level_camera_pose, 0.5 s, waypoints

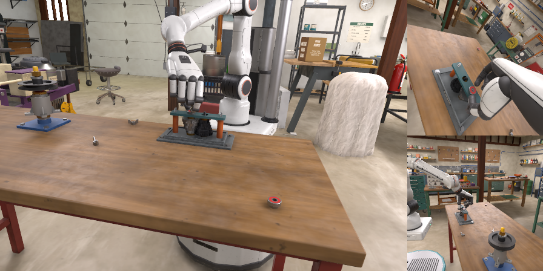R -36 235 857, -1 100 -5, 39 -4 -92, 18, tips 25 38 159, 24 92 160, 8 61 105, -14 57 94, -31 55 84. Base. Camera 334, 2 35 94, 100 -5 0
R491559464499600495539496408018t500500500i500500500m500500500r500500500l500500500 B500500500

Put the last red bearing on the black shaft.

R500547447499600496538497407020t500499496i500503496
